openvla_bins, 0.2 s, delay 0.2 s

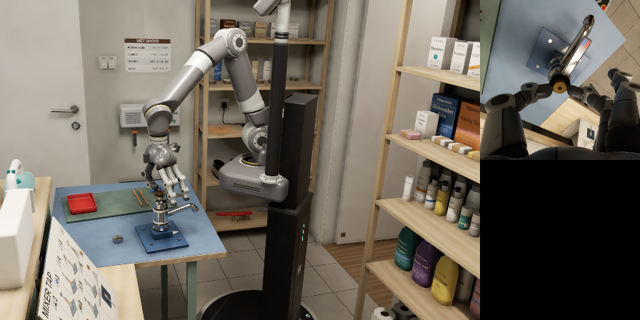R -281 110 1613, -2 95 31, 79 20 -58, 25, tips 0 -26 158, 30 96 176, 0 23 161, -30 96 176. Base. Camera 834, 5 -94 -33

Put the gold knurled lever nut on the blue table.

128 128 128 125 200 153 42 128 129 128 128 135 123 128 128 127 128 134 123 128 128 128
